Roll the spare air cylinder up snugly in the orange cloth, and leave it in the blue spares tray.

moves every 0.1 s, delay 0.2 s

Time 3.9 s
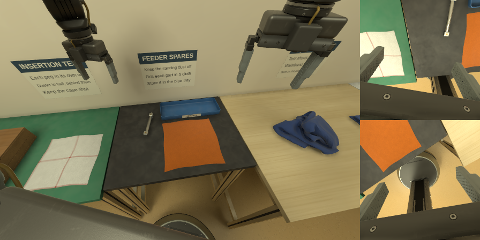C548 R550544318500600500598500479110e575463252 L427567359500600500598500479110e393492307

hold
B500500506
B500500521
L499500499 B500500539
R497499500 L497500499 B500500550
B500500551
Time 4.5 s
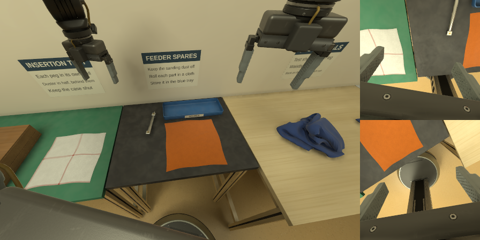C548 R550544318500600500598500479110e575463251 L427567359500600500598500479110e394492309

B500500541
B500500523
hold
R504501499 L504499501
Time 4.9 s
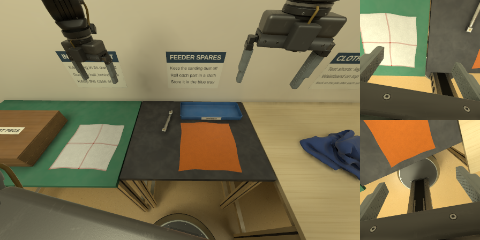C548 R550544318500600500598500479110e576463251 L427567359500600500598499479110e395492308

hold
R500500500
hold
hold
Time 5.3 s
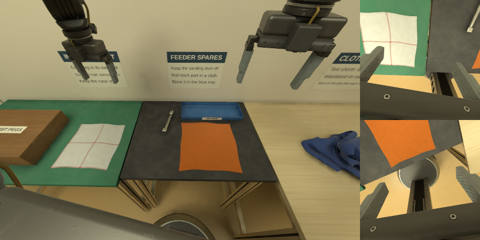C548 R550544318500600500598500479110e575463252 L427567360500600500598500479110e393492307

hold
hold
hold
hold
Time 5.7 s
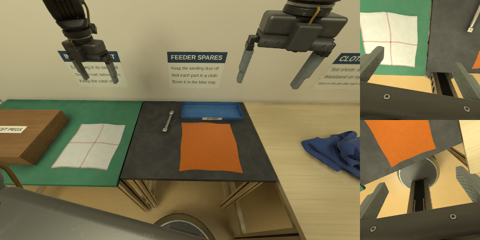C548 R550544318500600500598500479110e575463252 L427567360500600500598500479110e393492307

hold
L498500500
L496500500501499500500
L491501500501497499500
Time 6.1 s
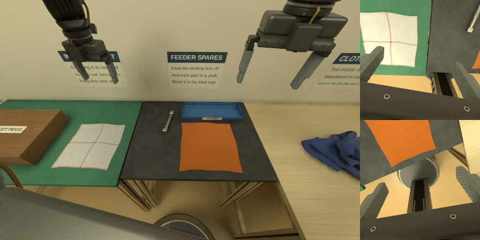C548 R550544318500600500598500479110e576463252 L427567360500600500598500479110e394492307

L486502499501496498500e489500491
L481504499502495498500e486500488
L478505498503494497500e482501485
L475507497503492496500e478504483
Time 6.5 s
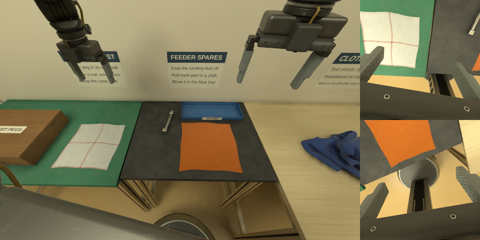C548 R550544318500600500598500479110e575463252 L423568359502600501599498483110e390492305

L472509496503491495500e475505481
L471512494503491494500e473508479
L471516492502490493500e471511477
L472520490502490492500e469515476
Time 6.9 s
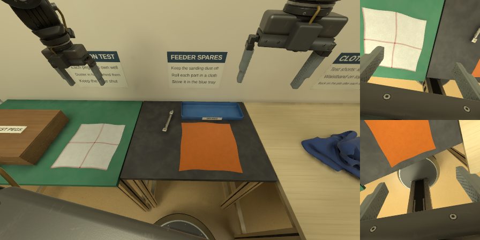C548 R550544318500600500598500479110e575463252 L412571358507600506600493494110e382493298

L475524488502489490500e467518474
L480528486502489488500e466523473
L486532485502489486500e468527473
L492535484501489484500e468533474
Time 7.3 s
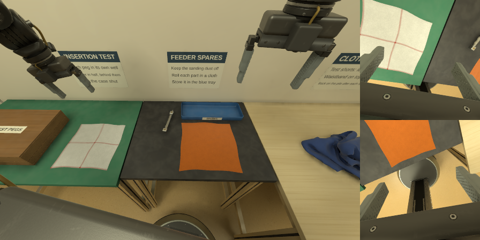C548 R550544318500600500598500479110e575463252 L401580354519598510598480509110e369499289

L500537484500489483500e469539476
L508538486500489481500e471546478
L516538490500490478500e473553480
L522535496500491477500e478558486
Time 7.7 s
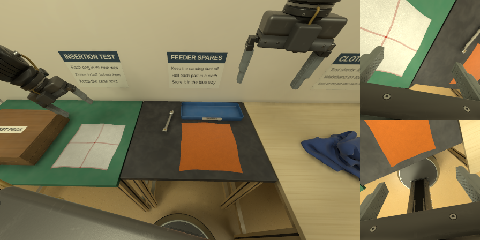C548 R550544318500600500598500479110e576463252 L399595348539591516588458523110e356513278

L527533502499493478500e483562494
L532530508499495479500e491565503
L537527513499498480500e497565511
L545525516500500481500e503562519
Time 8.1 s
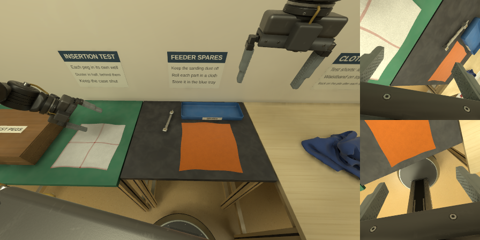C548 R550544318500600500598500479110e576463252 L409609347563574521567434533110e347536272

L553522518500502483500e511556526
L561515519500505485500e519551536
L569512518499508486500e526546543
L573510515499510489500e532538548
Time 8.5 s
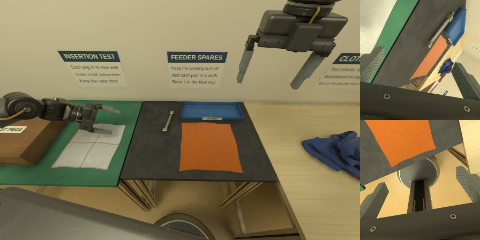C548 R550544318500600500598500479110e576463252 L428619353581556520548419533110e348561279

L575508511499512493500e536527549
L574507505498513498500e541517552
L572509499497514503500e545508553
L566512494497515508500e548499552
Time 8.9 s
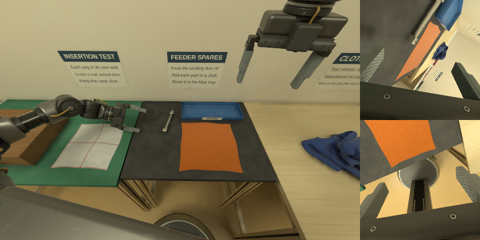C548 R550544318500600500598500479110e575463252 L458623359590544505541413528110e360578298

L556514491498515512500e549491548
L546515490500515516500e550482545
L534516491502513520500e549476540
L524515493503512522500e549471536
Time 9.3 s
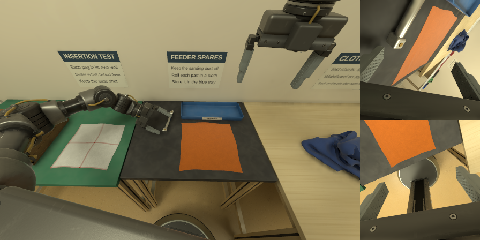C548 R550544318500600500598500479110e575463252 L484628356583554485556420521110e380578319

L518514496505512523500e549469530
L513512500507511522500e548468526
L506508506508509520500e543469520
L498503512509507519500e538467514
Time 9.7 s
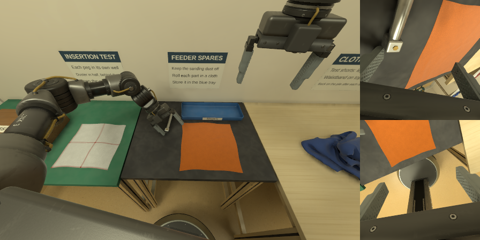C548 R550544318500600500598500479110e576463253 L492633354556579476582443505110e401566335

L491497514510506519500e534467511
L488493515510505518500e530468507
L487490515510504517500e528470504
L487488516509503516500e527472502
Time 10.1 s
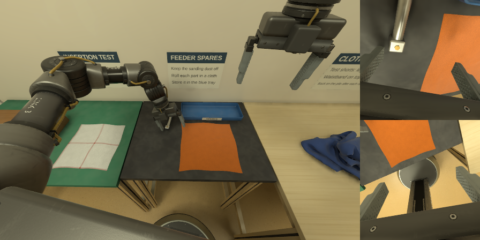C548 R550545318500600500598500479110e576463252 L491634358530594483594468490110e417553341

L489488516508502514500e522474500
L490489514507501512500
L491489511506501509500
L493491508505501506500
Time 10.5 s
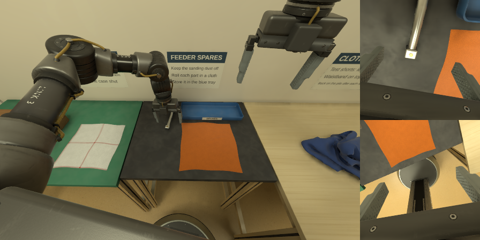C548 R550544318500600500598500479110e575463252 L485629365509599494598490484110e427540342

L495495505503501504500
hold
L499499501501500501500
L500500500
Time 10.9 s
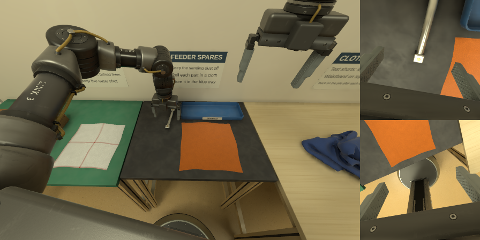C548 R550544318500600500598500479110e575463252 L483626368501600500598499482110e432536341

hold
hold
L502504506500500500460
L504509513499500500460
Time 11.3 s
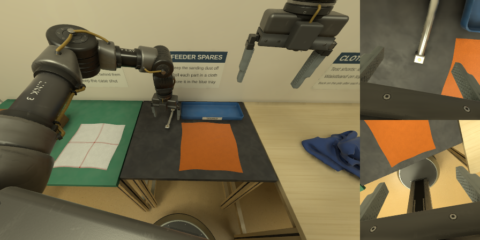C548 R550544318500600500598500479110e575463252 L483626368500600500598500482110e432535341

L507515520499501500460
L508520523500501500460
L506523517500500500460e519515502
L503524509501500500465e513513501
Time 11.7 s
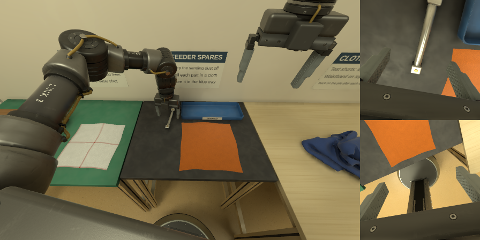C548 R550544318500600500598500479110e575463252 L485630374500600499598500481084e437538342

L501520503e505512501
L500516500
L500507500500500500500
hold
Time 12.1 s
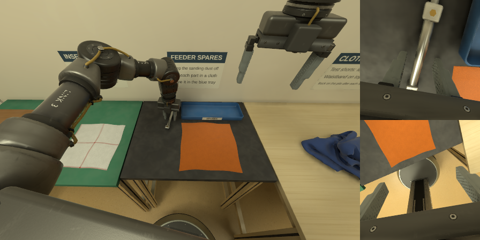C548 R550544318500600500598500479110e575463252 L486640378500600500598500481042e442545342

hold
L500500500
hold
L500501500
L500503500
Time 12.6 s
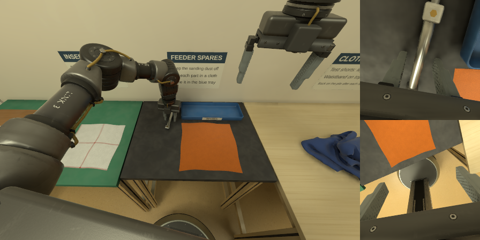C548 R550545318500600500598500479110e575463252 L486641378500600499598500481042e443547343

L500505500
L500506500
L500505500
L500505500
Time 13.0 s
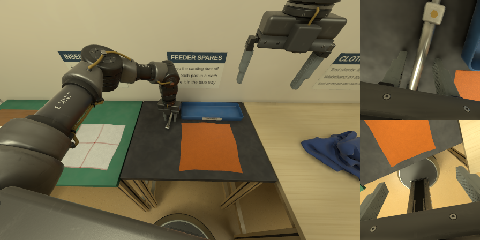C548 R550545318500600500598500479110e575463252 L486643378500600499598500481042e443547343

L500500500
hold
hold
hold
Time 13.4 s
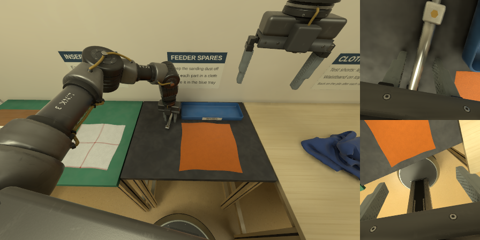C548 R550545318500600500598500479110e576463252 L486643378500600500598500481042e443548343

hold
hold
R500500500500500500460 L500498500
R500500500500500500460 L499497500500500500466
R500500500500500500460
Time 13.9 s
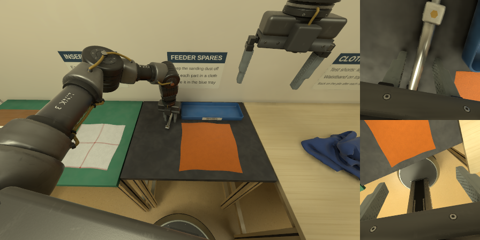C548 R550544318500600500598500479110e575463252 L486643378500600499598500481042e443548343

R500500500500500500460
R500500500500500500460
R500500500500500500460
R500500500500500500460
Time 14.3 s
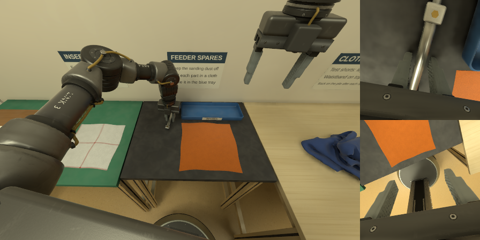C548 R550545318500600500598500479070e576463252 L486643378500600499598500481020e443548343

R500500499500501500473 L501499500
R501504499500507500500e507502503 L501495500
R503509498501514500500e515505509 L501488499
R505518498501526499500e527512518 L503480497500502500500
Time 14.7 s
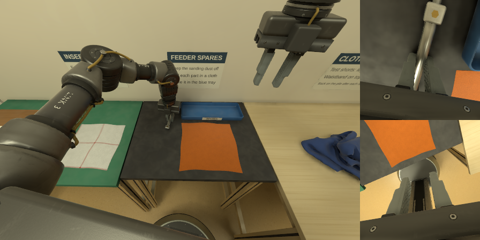C548 R550545318500600500598500479026e576463252 L486642378500600499598500481015e443548343

R507525496502537499500e536520527 L507475493500506500500
R508529496502543498500e539526532 L515477484500513500500
R510529495502545498500e530524529 L524481474500521500500
R509530495502547498500 L531486466500527500500
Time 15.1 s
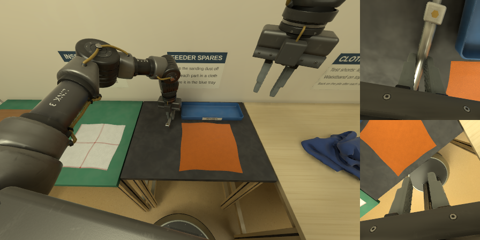C548 R552551317501600501584500446026e586468259 L488635377500600500597500478015e442542342

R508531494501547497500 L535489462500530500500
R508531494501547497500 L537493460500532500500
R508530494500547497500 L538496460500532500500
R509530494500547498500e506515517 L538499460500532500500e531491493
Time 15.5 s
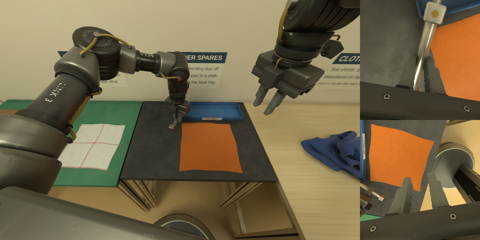C548 R555564316506600502534500406026e595477269 L499629364500600500584500445015e447536341

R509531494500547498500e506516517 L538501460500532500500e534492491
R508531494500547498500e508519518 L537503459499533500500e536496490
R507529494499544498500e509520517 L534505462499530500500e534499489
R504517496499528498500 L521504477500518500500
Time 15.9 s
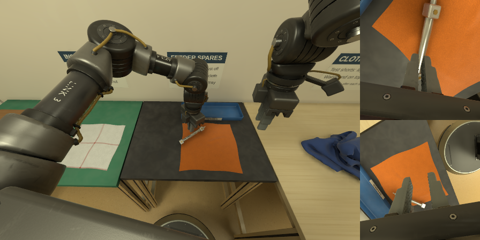C548 R559577313509600496468499405026e598483277 L515629347500600501550500414006e460533338

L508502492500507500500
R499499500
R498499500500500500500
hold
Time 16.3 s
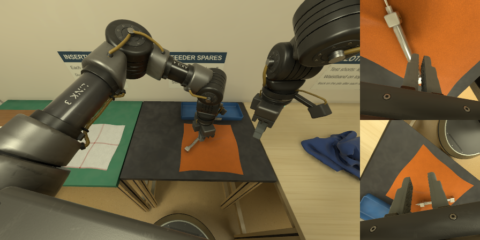C548 R561585311509599491432500426026e599488281 L524630337500600500524500403006e469532335

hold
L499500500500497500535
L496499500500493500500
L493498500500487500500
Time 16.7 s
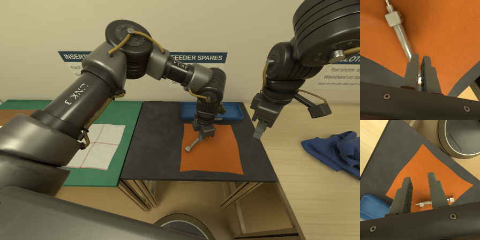C548 R561584312509599491432500427026e600488281 L524630337500600500524500403006e469532335

L492497500500482500500
L492497500500479500500
L490497500500477500500
L490497500500478500500
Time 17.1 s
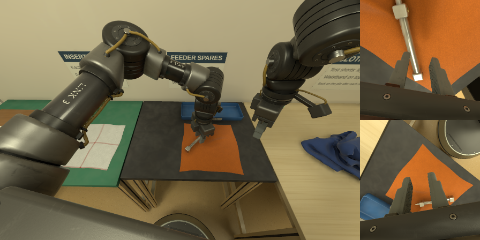C548 R561584312509599491432500426026e600489281 L522629337500600500540500408039e466533336

L490497501500480500500
L494498500500485500500
L496498500500489500500e495498501
L498499500
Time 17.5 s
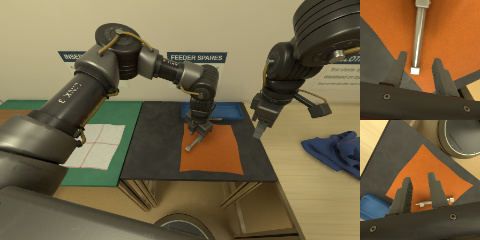C548 R561584312509599491432500426026e600489281 L518628337500600500566500425041e462534338

hold
hold
L503507503
L506514506500501500500
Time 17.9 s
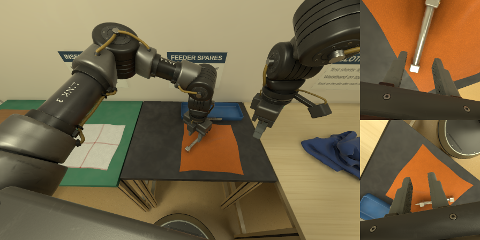C548 R561584312509599491432500426026e600489281 L517628338500600500573500432041e460534338

L508522508
L508526508500501500500
L505526505
L502521502
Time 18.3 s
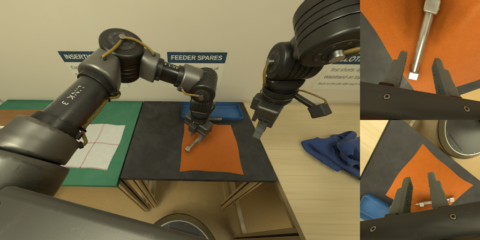C548 R561584312509599491432500426026e600488281 L519633340500600500572500431041e463538338

L500514500
L500508500
L500503500
L500501499
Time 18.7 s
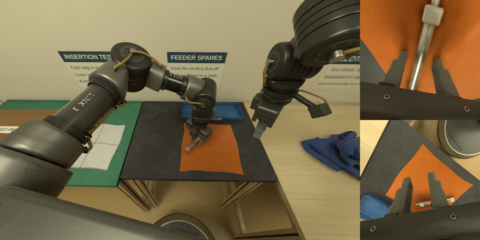C548 R561584312509599491432500426026e600488281 L520642341500600500572500431041e466545338

hold
hold
hold
hold
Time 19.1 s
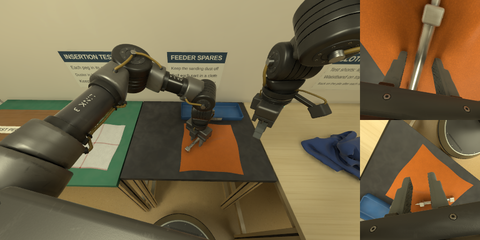C548 R561584312509599491432500426026e600489281 L520643341500600500572500430041e466546338

L500500500500500500467
hold
hold
hold
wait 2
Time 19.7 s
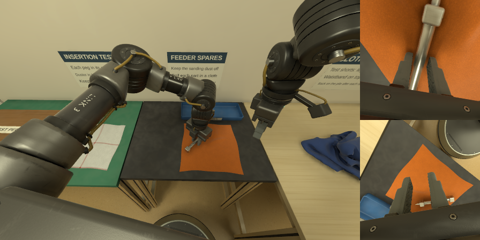C548 R561584312509599491432500426026e600489281 L520643341500600500572500430017e466546338

R500501500500501500500 L500499500
R501504499500507500500 L500495500500500500493
R502509498499514499500 L500490500
R504517496499525499500 L501482499500502500500e498483499
R505524495498535499500 L502477498500504500500
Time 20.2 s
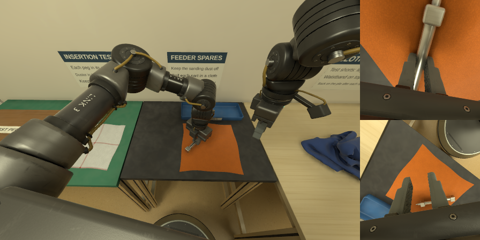C548 R561585311508599491430500429026e601489282 L520642341500600500572500430015e466545338

R506528494498542499500 L506477495500510500500
R507529494498545499500e520526509 L510483490500517500500
R507530494498546500500e522526506 L514489486500523500500
R506530495497546500500 L516494483500527500500
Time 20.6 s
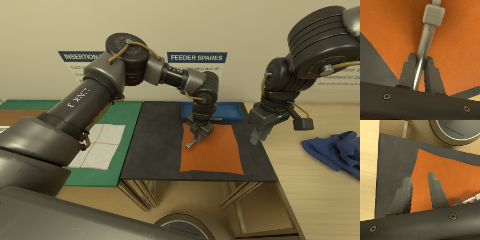C548 R563594310505599486406500467026e605497286 L521634340500600500567500426015e466538337

R505529495497545501500 L517498483500529500500
R505529495498546501500 L516500483500529500500
R505530496498546501500 L516502484500528500500
R506529496498545501500e526529492 L515503485500525500500e519496491
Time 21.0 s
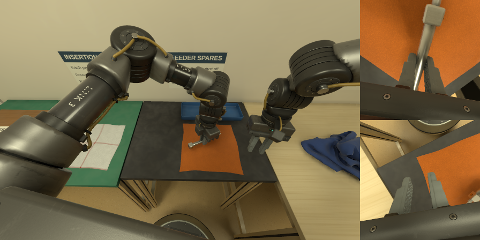C548 R565606308494598482405500531026e615509288 L527631334500600500536500407015e472535335

R505530497498545502500e526528489 L511504488500520500500e517496492
R505529497499545502500e526528488 L507502492500513500500e510498494
R506528497499544502500e525529487 L503501496500506500500
R505526498500540502500e521527488 L502500498500502500500
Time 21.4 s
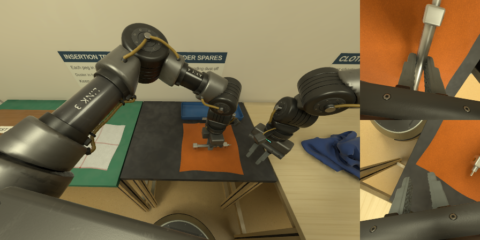C548 R567619306481597487443500582026e626521285 L533632328500600500501500400015e479533331

R504520499500532502500e515520490 L500500500
R503513499500521501500
R502506500500511501500
hold
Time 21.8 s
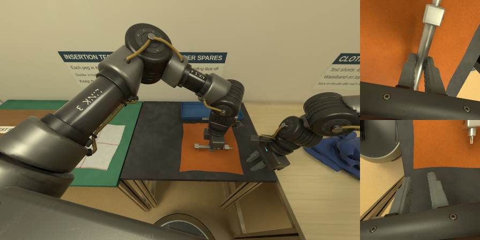C548 R569629305475597499496500600026e635532281 L534633326500600500495500400015e480533330

hold
hold
L500504500500501500500
L500510500500503500500
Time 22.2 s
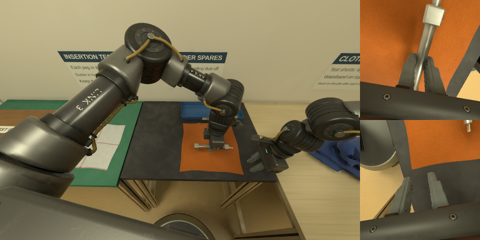C548 R570631305474596501505500600026e636533279 L534633327500600500495500400015e480533330

L499516500500504500500
L499518500500504500500
L499516500
L500511500
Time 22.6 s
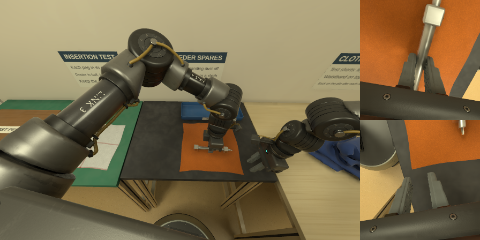C548 R570631305474596501505500600026e636533279 L534637327500600500491500400015e481536330

L500507500500500499500
L500504500500500499511
L500502500500500500500
hold
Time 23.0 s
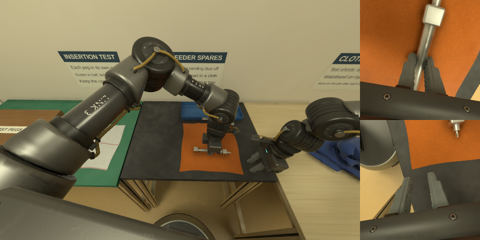C548 R570631305474596501505500600026e636533279 L534642327500600500490500401015e481540331

hold
hold
hold
R496501499 L499495500
R493502499500501500500 L499489499
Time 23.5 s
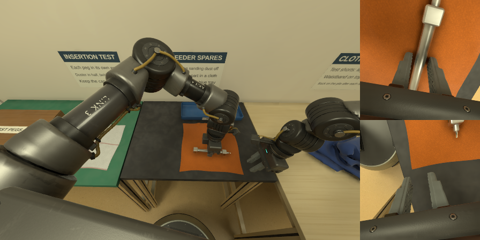C548 R570631305474596501505500600026e636533279 L534642327500600500490500401026e481540331

R488502499500502500500 L495482497500500499500
R483503499500502500500 L489479494500500497500
R481504499500502500500 L478484489499500494500e468486512
R481504499500502500500 L469491483499500492500e459491515
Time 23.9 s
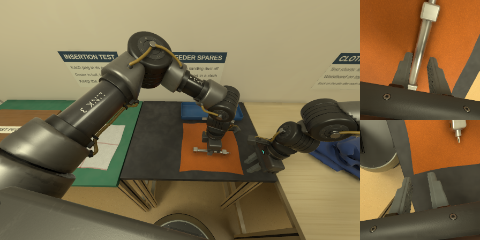C548 R566632305474596502507500600026e634534281 L533637326501600500490500401026e480537331

R485503500500502500500 L462496478498500491500e450497517
R489502499 L460498477498500490500e447503516
R495501499500501500500 L460500476499500490500e447506514
L463500478499500490500e453507509
